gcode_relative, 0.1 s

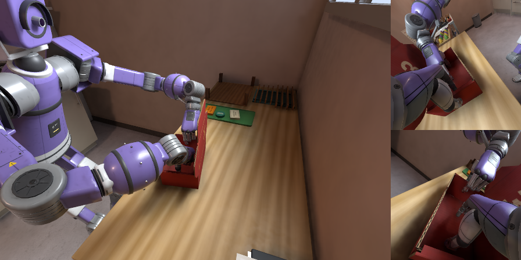R 543 12 837, 1 0 -100, 11 99 0, 42, tips 16 7 124, 15 85 125, 7 43 73, -10 40 65. L 534 145 873, 0 3 -100, -2 100 3, 7, tips 15 -31 123, 15 -63 124, 7 -43 69, -10 -41 61. Base. Camera 690 -450 1372, -16 79 -59, 98 19 -2

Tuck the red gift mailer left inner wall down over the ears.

T1 G91 G1 X0.0 Y0.0 Z0.0 A0.0 B0.0 C0.0 S12.9
T1 M100 (middle) 0.0 0.1 -1.5
T1 M100 (ring) 0.0 0.0 -1.3
T2 G91 G1 X-0.1 Y1.1 Z0.0 A-2.9 B0.0 C0.0 S0.2
T2 M100 (thumb) 0.0 -1.6 -0.6
